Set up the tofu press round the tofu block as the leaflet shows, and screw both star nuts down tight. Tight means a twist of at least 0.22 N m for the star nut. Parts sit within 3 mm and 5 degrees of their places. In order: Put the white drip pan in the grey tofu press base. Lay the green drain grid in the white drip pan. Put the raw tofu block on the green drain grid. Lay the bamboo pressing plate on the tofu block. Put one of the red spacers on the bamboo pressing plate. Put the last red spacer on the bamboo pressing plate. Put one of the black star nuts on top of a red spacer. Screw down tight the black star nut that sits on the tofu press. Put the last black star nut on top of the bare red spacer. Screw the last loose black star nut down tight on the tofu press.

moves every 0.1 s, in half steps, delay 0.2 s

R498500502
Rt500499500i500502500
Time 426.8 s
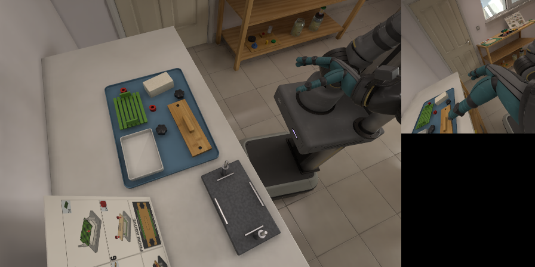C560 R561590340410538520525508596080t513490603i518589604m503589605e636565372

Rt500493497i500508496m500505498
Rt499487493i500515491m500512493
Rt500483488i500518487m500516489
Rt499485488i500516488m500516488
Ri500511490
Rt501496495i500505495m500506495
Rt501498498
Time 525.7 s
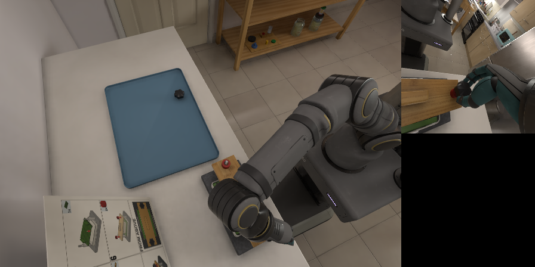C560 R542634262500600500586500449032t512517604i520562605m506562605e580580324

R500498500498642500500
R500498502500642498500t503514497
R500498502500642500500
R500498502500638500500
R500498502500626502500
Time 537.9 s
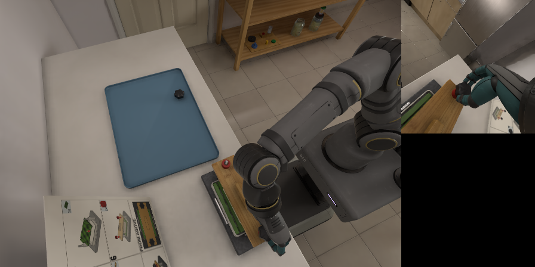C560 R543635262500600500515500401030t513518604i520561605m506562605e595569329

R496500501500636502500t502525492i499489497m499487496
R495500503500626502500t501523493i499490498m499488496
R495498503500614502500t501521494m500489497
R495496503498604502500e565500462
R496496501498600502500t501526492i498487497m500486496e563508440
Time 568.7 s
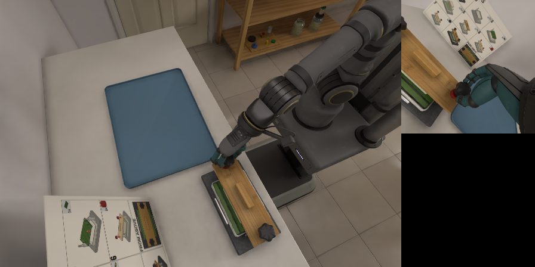C560 R522634307501600500404501472032t513517604i520561605m506562605e606561361

R497500504502618500500e416512492
R497500504502630502500
R497498504502638502500t499512498m499491498
R497500504502642502500
R499500504502642500500
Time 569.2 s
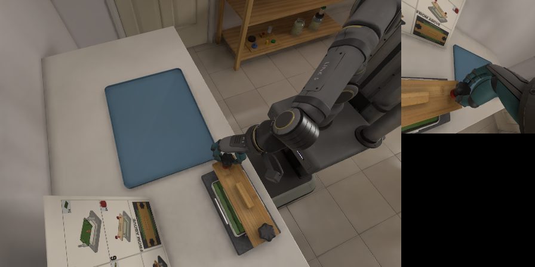C560 R522634307501600499414501551032t513517604i520561605m506562605e589565358

R499502504502634498500e407570438
R502500502504622499500t501513497i499495499m500494498
R502500502502584498500t500505499i500498499m500498499
R502498502502542500500t501500500i500501500m500501500e488520474
R502498502500482500500t500499500i500501500m500501500
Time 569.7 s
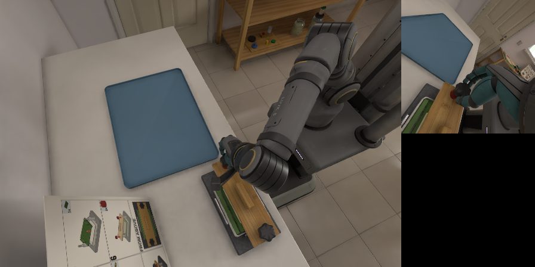C560 R522634307500600500494500600032t512516605i520560605m505561605e570578346

R500498502500434500500t500498500i500502500m500502500
R500498502500394500500t500498500i500502500m500502500
R500498502500372502500t500496500i500505500m500504500
R500498502500362502500t500494500i500507500m500506500
R500498502500358500500t500496500
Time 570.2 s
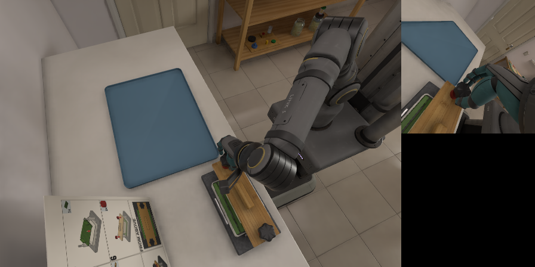C560 R522634307500600500448500585039t512512605i521564605m505564605e579570351

R500500502500362500500
R502500502500366500500
R500500502498378500500t501501500
R498498502498394502500
R496496499496406501500
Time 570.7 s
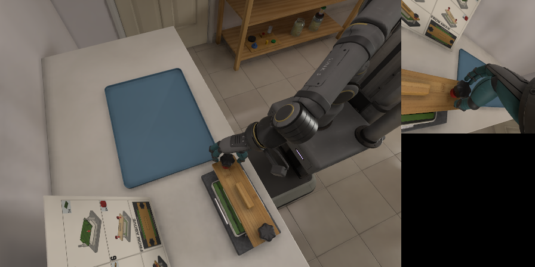C560 R523634307501600501400501498048t512509605i521569605m505569605e602562360

R496496501496412501500
R494496501498412500500
R494498501498412502500
R494498499498406500500
R496498497498388500500
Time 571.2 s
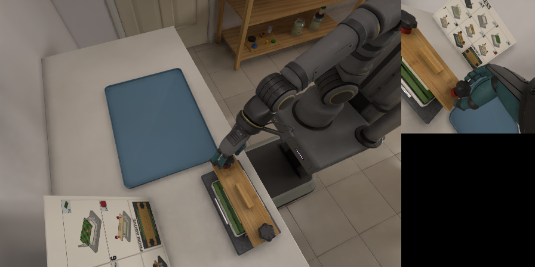C560 R523634307501600501425501434047t513509605i521569605m505569605e605561362

R498498498498372500500
R498498500498360500500
R498500502498358500500
R498500502498358500500
R498500502498358500500
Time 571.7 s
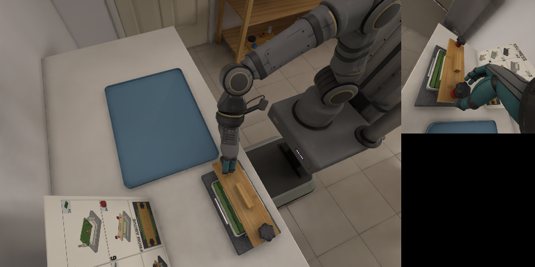C560 R522634307499600500520501402047t513509605i521569605m505569605e586565363

R500500502500358498500e385578474
R499502504502360498500t500504500i499496500m500496500
R497502504502370500500t500509500i499490500m500490500
R498502502502390500500t500503500i500499500m500499500
R500500502502432500500i500499500m500499500
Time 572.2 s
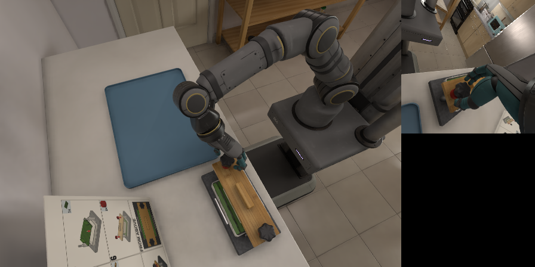C560 R522634307500600499592500461040t513513605i520566605m505566605e563581356

R500500502502468498500t500499500i501500500m500499500
Rt500505499i500496500m500495499
Rt500501500i500499500m500499500
Rt500505500i500495500
R500500502500512500500t500503500i500498500m500498500
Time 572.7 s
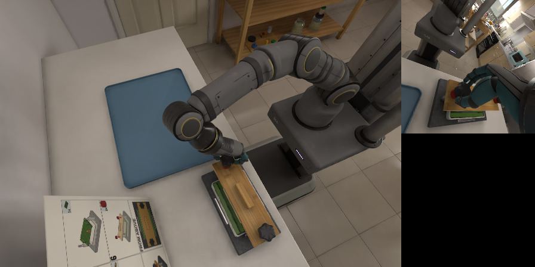C560 R522634307501600500600499491035t513515604i520563605m505563605e559587351

R500500502500546502500t500508499i499496500m500495499
R500500502500586502500t501511498i499495499m500493498
R500498502500616500500t501510498m500495499
R500498502500634500500t502511498m500495499
R500498502498640500500t502512498i499494499m500494499
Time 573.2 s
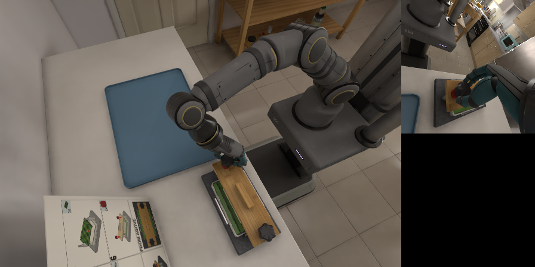C560 R522634307500600500582500442033t512517604i520562605m506562605e564579358

R500498502498642500500t502513497m500493498
R498498502498642500500
R498498502500644500500
R500500502500644500500m499494498
R500500502500638500500
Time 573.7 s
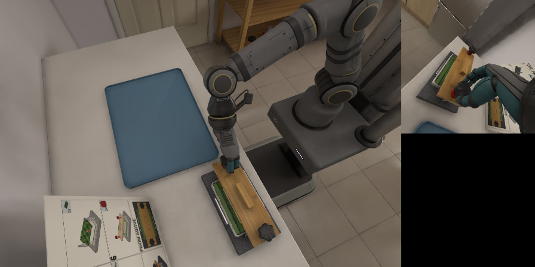C560 R522634307500600501498501400032t513517604i520562605m506562605e588564364

R498498502498620502500
R498498502500602502500
R500498502500590502500
R500500500500588500500
R498500500500586500500
